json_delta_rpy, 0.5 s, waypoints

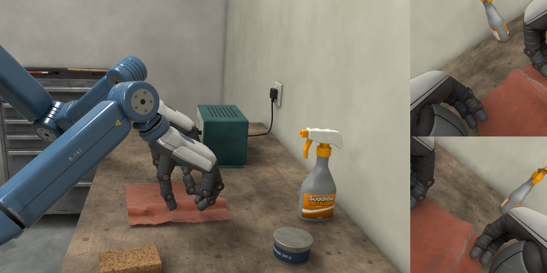R 752 -19 50, -3 5 -100, 97 26 -1, 44, tips 21 34 177, 34 99 178, 9 99 178, -14 57 94, -30 56 85. L 714 164 58, 0 -7 -100, -99 -12 1, 44, tips 21 -34 177, 34 -99 178, 9 -99 178, -14 -57 94, -31 -56 85. Camera 762 -856 469, 3 95 -30, 100 -2 4

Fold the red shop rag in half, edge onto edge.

{"right": {"position": {"x": -0.7, "y": 0.7, "z": -7.2}, "rotation": {"roll": 0.1, "pitch": -0.1, "yaw": 0.0}, "grip": 0.33, "thumb": {"thumb_x": 0.1, "thumb_y": -0.7, "thumb_z": 0.2}, "index": {"index_x": 0.0, "index_y": 0.2, "index_z": 0.0}, "middle": {"middle_x": 0.0, "middle_y": 0.2, "middle_z": 0.1}, "ring": {"ring_x": -0.3, "ring_y": 0.0, "ring_z": 0.2}, "little": {"little_x": 0.4, "little_y": 0.1, "little_z": 0.2}}, "left": {"position": {"x": 0.8, "y": -0.5, "z": -6.2}, "rotation": {"roll": -0.1, "pitch": -0.3, "yaw": 0.0}, "thumb": {"thumb_x": 0.2, "thumb_y": 0.0, "thumb_z": 0.0}, "index": {"index_x": 0.0, "index_y": 0.6, "index_z": -0.2}, "middle": {"middle_x": 0.0, "middle_y": 0.7, "middle_z": -0.2}, "ring": {"ring_x": -0.8, "ring_y": 0.4, "ring_z": -0.2}, "little": {"little_x": 0.3, "little_y": 0.0, "little_z": -0.4}}}
